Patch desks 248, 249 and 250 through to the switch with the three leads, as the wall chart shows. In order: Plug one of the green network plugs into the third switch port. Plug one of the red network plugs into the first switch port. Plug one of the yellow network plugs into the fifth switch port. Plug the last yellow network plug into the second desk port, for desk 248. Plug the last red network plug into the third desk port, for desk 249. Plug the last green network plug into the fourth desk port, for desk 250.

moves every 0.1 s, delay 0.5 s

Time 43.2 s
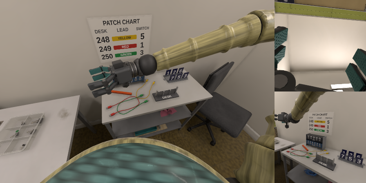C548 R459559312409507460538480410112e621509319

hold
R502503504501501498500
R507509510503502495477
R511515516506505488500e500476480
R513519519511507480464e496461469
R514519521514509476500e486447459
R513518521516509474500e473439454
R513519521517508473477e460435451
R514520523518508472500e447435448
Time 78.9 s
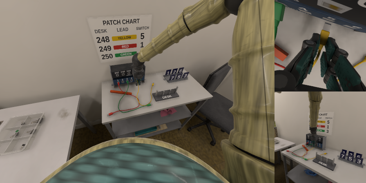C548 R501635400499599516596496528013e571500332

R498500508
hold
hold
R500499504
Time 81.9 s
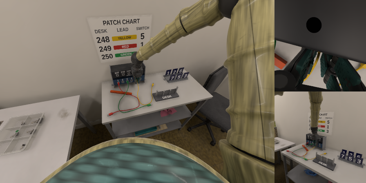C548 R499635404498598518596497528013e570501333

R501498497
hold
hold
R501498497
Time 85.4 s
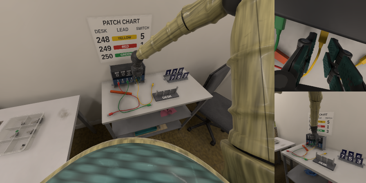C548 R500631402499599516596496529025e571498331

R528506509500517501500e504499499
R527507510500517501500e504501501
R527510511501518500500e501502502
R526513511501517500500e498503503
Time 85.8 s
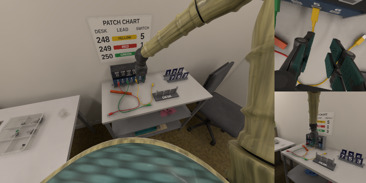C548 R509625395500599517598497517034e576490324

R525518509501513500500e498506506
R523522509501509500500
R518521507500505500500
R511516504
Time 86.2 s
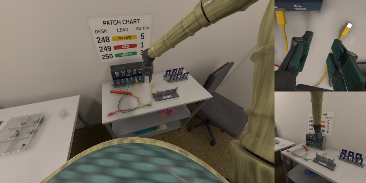C548 R523629400503599516599499488038e578491324

R505508501
hold
hold
hold
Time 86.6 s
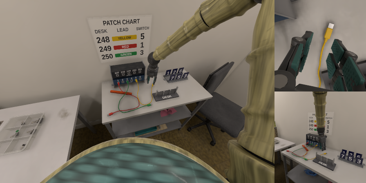C548 R533637404505599516595500470038e578494327

R499507498500500500492
R499514496500499500485
R499517497
R500515499
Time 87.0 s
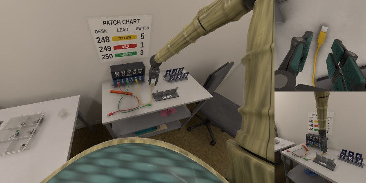C548 R536640405505599516595500470038e579496328

R500511499
R500507500
R500503500
R500501500
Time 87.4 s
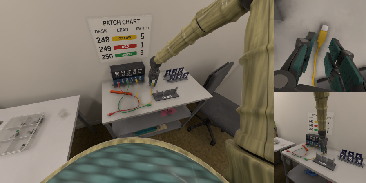C548 R535643404505599516596500470023e577497329

R500501500501500500477
hold
hold
R499501500
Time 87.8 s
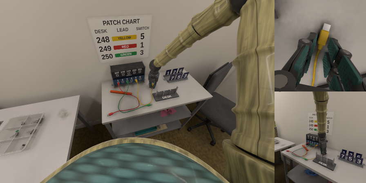C548 R535648404505599516596500471023e575499331

hold
hold
R499492500e507498497
R499481500
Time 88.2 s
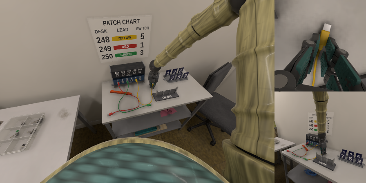C548 R535648404505598517596500471014e575499331

R500466500503498501500
R497456499507496502500
R492453497510493502500e503467469
R486457495512490502500e497467467
R478463492514488503500
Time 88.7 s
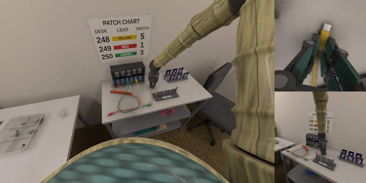C548 R535646403505598517596500471013e576497329

R470469488514488503500
R462476485512488502500
R457484482508488501500
R454492480501488498500e482492491
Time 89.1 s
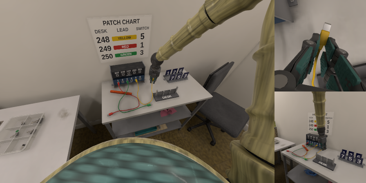C548 R534631403502597526597504477013e578487320

R454495480495488496500e521506509
R457497481490489495500e539517522
R458497481487489494500e535524528
R455497483486489493500e520526530
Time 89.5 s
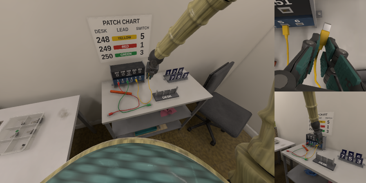C548 R519616397491589545599511498013e557470304

R454498487487490493500e502527530
R456501498489493495500e487526529
R460504509492496496500e479525527
R472505515
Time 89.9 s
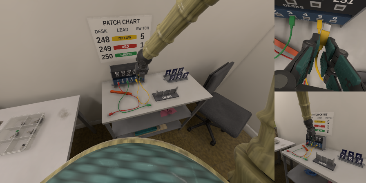C548 R500614388490593536599505515013e565476310

R486505516499500500500
R497502510
hold
hold
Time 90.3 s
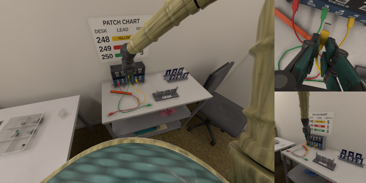C548 R483613384495598520597499526013e564484319

hold
hold
hold
hold
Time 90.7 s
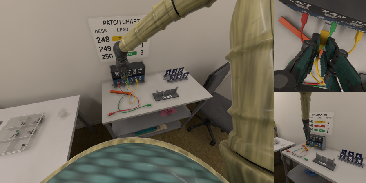C548 R475615390497599516596499527013e559490325

hold
hold
hold
hold
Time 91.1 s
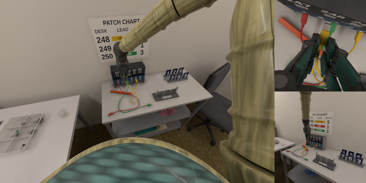C548 R475615390497599516596499527013e559490325

hold
hold
hold
R498500504
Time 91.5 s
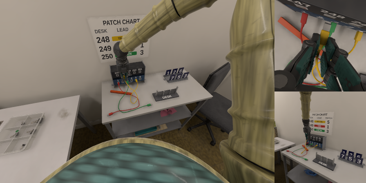C548 R475615390497599516596499527013e559490325

R496500508
R496500508
R498500506
R499499505
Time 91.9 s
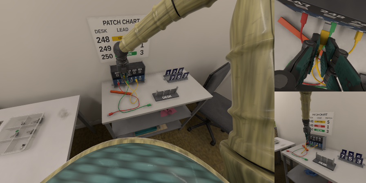C548 R475615390497599516596499527013e559490325

R498499506
hold
hold
hold
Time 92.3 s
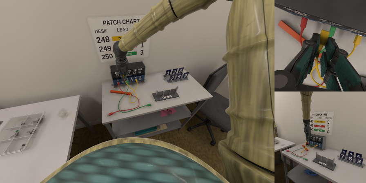C548 R474615393497599516596499527013e558491326

R498500505
R497500509
R496500511
R496500513
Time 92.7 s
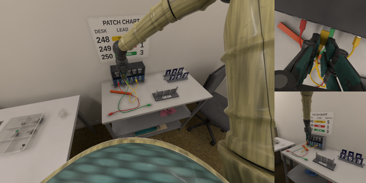C548 R474615394497599516596498527013e557492327

R496500512
hold
R498500506
R499500502e502498498
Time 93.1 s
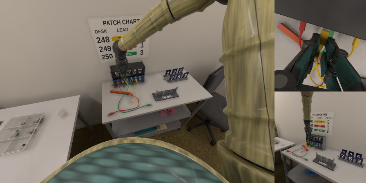C547 R473615396498599515596498527013e557493329

R499500500e503497498
R500500498
hold
hold
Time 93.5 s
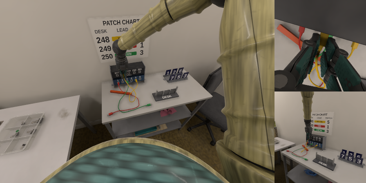C547 R473615397498599514596498527013e556494330

R499499498
hold
hold
R500499499
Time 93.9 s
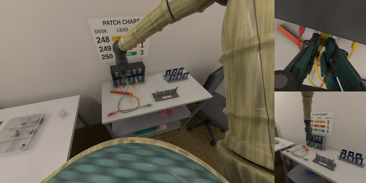C548 R473615396497599516596499527013e557493328

hold
hold
hold
R500500500
hold
hold
hold
R500500500500500500511
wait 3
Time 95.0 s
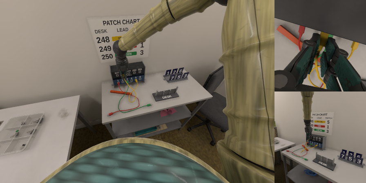C548 R473615397497599516596499527013e557493329

hold
hold
R500490496
R501481490
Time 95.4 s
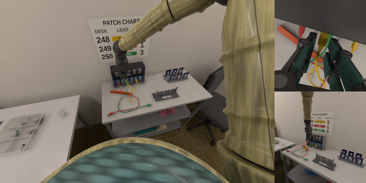C548 R473615397497599516596499527025e557493329

R503478477501498500500
R504483464502495501508e514477478
R499491459506486502500e516479478
R494500459510476503510
R490505462512471502500
R489505464513469501500
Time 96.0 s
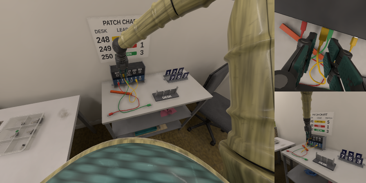C548 R474609392497599517596499528025e559488324

R488506466515470500500e484478475
R488507466516471499500e467474467
R487508464512471495500e463478469
R487509464508471492500e476489482
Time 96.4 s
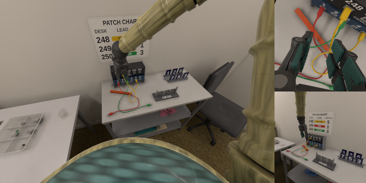C548 R473608376488596526586497551038e563481317

R490511470502474491500e507507511
R493513475497476490500e529523534
R494515477493476489500e535534545
R492519475491473489500e533543550
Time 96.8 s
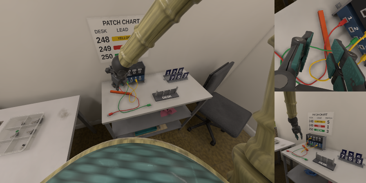C548 R467611359474589538550479584038e551469301

R491523475490471490500e529551553
R493527477489470492500e524557553
R495531481488473494500e514557547
R495536482489479495500e502552539
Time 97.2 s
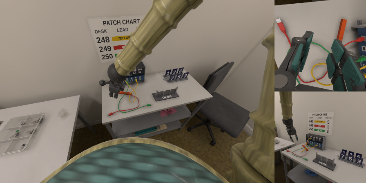C548 R463617347475593527511475596038e558476311

R495536485492487497500
R496528489496494499500
R498517494
R499507498
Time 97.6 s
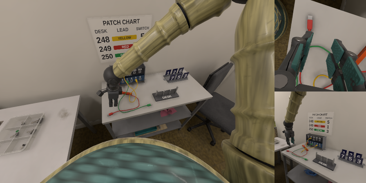C548 R461626338480598505472489595038e566493327

R500502500
hold
hold
R498507503500500500493
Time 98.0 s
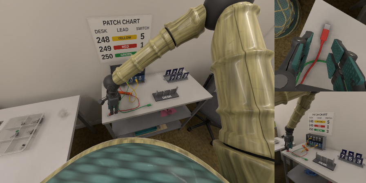C548 R459640332485599492456500590038e564509339

R497514505500500500485
R498517504
R499515501e495510506
R500510499e497508504
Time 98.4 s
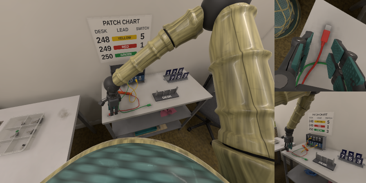C548 R459641332484599493456500590038e563510340

R500506500e498503502
R500503500e498501500
R500502499e499501500
Re499501500
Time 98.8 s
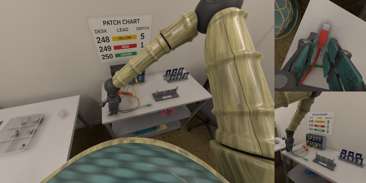C548 R459647334485599492456500590023e560514342

hold
R500502499499500500490
R500502499499500500490
R500502499500500500490
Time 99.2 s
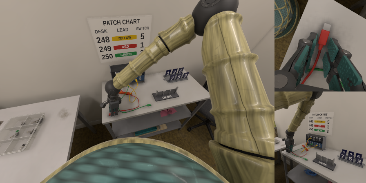C548 R459648334484599493456500590023e559514343

R500501499500500500493
R500501499500500500493
R500501500500500500493
hold
hold
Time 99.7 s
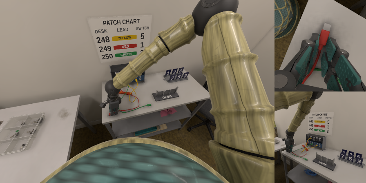C548 R458648334485599492456500590014e559515343

R500492500
R500481500500501500500
R500467500504505502500
R500458501508510503500e502453470
R500457502510517505500e502450465
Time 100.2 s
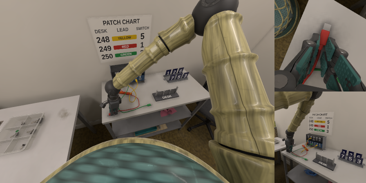C548 R458649334485599493456500590013e559514343

R501460504511524507500e502454464
R504463509511527509500e498452458
R508464513510528511500e494451452
R513468520508529512500e497458455
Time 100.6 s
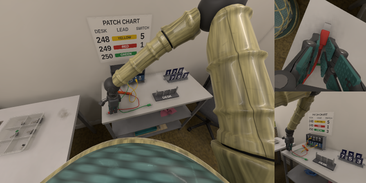C548 R458641334483598495459497591013e561508338

R518474528507529513500e506473468
R523484535502530512500e517491487
R526492539496530510500e524503500
R527497540491530507500e518504503
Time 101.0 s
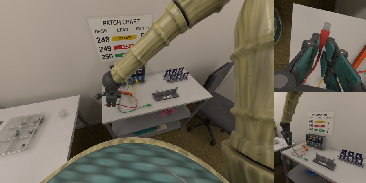C548 R460622337474594521497478597013e561481317

R527498538488530504500
R525498536487529502500
R525500537486530501500e518518517
R523502539487529500500e511520519
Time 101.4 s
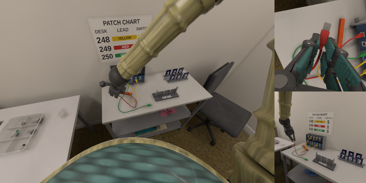C548 R468612350471588538543476587013e568476310

R520504541488529499500e502519520
R513507541491522498500e495520521
R508510542495513497500e493522522
R504510535498506498500
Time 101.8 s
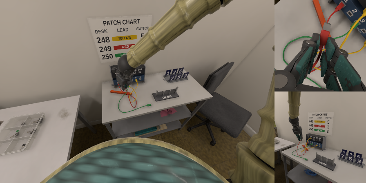C548 R478611365481592534574491566013e574479313

R499506524
R497502511
R498500503
hold
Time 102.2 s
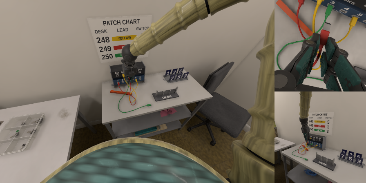C548 R487613384494598521595499531013e576490324

R500500500
hold
R498500503
R498499507500501500500
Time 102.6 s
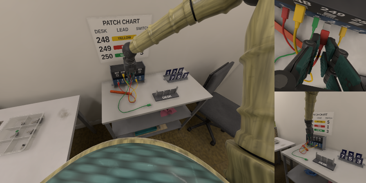C548 R487616393496598520596499527013e574493327

R498499508
R498500506
R498500505
R498500505
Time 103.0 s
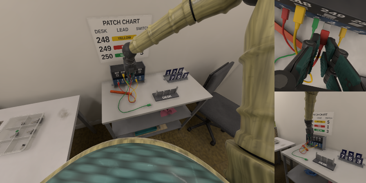C548 R487616393496598521596499528013e574493327

R499500504
hold
hold
R498500505
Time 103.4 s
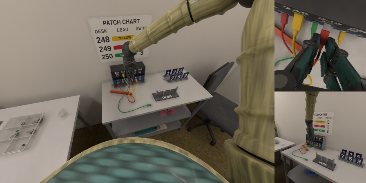C548 R486616396496598521596499527013e573495328

R497500509
R497500511
R497500512e501507506
R497500511e502506505
